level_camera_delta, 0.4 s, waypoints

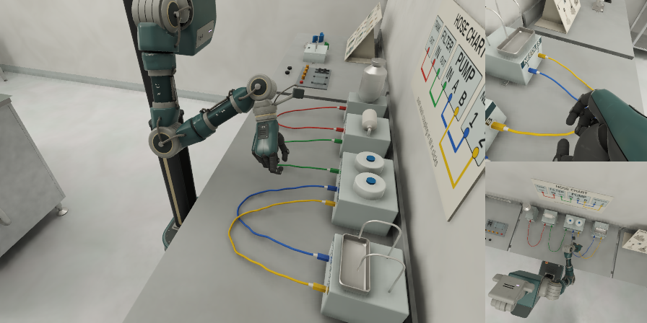R 106 530 615, 45 89 -1, -38 18 -91, 11, tips 17 28 107, 18 66 108, 6 43 75, -10 40 66, -21 39 59. Base. Camera 687, -1 64 77, 100 2 0

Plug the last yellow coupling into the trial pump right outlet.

R495496502500500500499t500500500i500500500m500500500r500500500l500500500 B500500500
